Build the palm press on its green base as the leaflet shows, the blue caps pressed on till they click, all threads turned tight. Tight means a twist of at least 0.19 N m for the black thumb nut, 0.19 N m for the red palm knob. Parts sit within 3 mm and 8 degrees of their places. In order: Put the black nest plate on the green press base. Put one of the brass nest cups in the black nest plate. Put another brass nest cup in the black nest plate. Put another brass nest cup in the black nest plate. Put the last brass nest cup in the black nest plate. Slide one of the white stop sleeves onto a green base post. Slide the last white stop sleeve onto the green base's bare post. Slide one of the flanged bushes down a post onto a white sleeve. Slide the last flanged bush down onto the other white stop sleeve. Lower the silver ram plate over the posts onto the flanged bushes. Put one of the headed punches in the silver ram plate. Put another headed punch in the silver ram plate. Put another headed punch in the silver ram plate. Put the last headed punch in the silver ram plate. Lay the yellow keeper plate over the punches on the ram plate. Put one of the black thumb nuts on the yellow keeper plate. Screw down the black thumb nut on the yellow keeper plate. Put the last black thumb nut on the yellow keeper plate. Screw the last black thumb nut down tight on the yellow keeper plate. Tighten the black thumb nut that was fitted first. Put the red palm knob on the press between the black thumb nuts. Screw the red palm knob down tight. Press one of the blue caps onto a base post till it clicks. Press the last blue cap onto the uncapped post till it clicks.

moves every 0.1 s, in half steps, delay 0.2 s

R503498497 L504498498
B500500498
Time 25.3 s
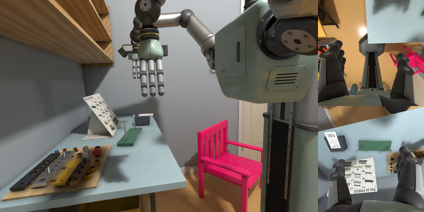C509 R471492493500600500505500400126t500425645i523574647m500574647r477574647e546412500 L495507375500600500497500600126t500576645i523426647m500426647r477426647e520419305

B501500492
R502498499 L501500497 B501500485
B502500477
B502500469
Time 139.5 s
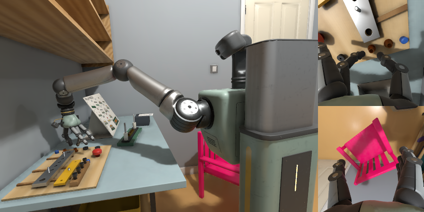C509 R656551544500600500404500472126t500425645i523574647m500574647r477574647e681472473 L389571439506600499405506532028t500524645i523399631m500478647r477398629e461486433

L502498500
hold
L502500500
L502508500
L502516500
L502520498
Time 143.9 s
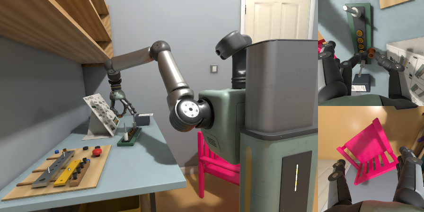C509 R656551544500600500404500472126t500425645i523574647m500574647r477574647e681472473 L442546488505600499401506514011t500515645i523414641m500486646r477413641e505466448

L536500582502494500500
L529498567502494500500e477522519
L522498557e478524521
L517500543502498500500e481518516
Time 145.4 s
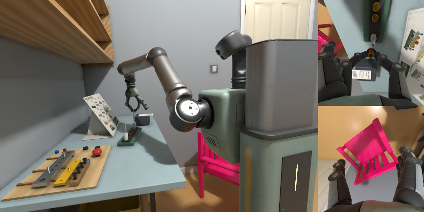C509 R656551544500600500404500472126t500425645i523574647m500574647r477574647e681472473 L455546516505600500400505507011t500515645i523414641m500486646r477413641e499471453

hold
hold
hold
hold
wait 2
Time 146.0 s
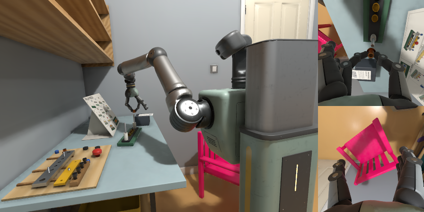C509 R656551544500600500404500472126t500425645i523574647m500574647r477574647e681472473 L454546516505600500400505507011t500515645i523414641m500486646r477413641e500471453

hold
L499500496
L498502490
L499502488
L499502486
L499502488500498502500
L498502490
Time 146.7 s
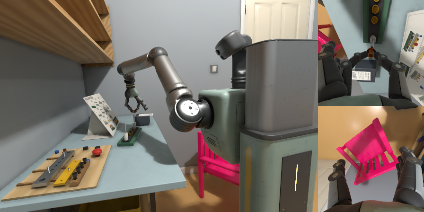C509 R656551544500600500404500472126t500425645i523574647m500574647r477574647e681472473 L454547514505600500400505507011t500515645i523414641m500486646r477413641e501471453

L498504490
L500506492
L501506496
L499504496
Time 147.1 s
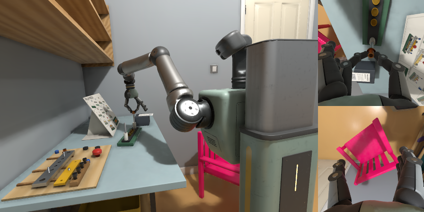C509 R656551544500600500404500472126t500425645i523574647m500574647r477574647e681472473 L454548513505600500400505507011t500515645i523414641m500486646r477413641e503470454

L499504496
L500506498
L500506498
L500504498
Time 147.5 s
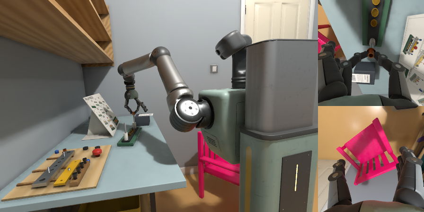C509 R656551544500600500404500472126t500425645i523574647m500574647r477574647e681472473 L454549513505600500400505506011t500515645i523414641m500486646r477413641e504471454

L500504498
hold
L502502498
L502500498
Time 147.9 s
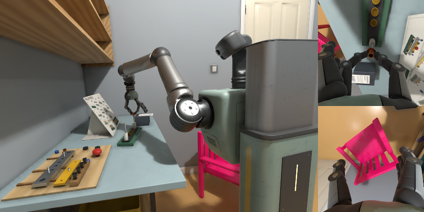C509 R656552544500600500404500472126t500425645i523574647m500574647r477574647e681472473 L454550513505600500400505507011t500515645i523414641m500486646r477413641e504471455

hold
hold
L500508498
L500520498
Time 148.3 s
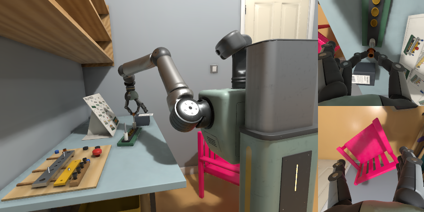C509 R656551544500600500404500472126t500425645i523574647m500574647r477574647e681472473 L454550513505600500400505506011t500515645i523414641m500486646r477413641e504471455

L500532498
L500538498
L499536496e510524527
L499532496e510526529
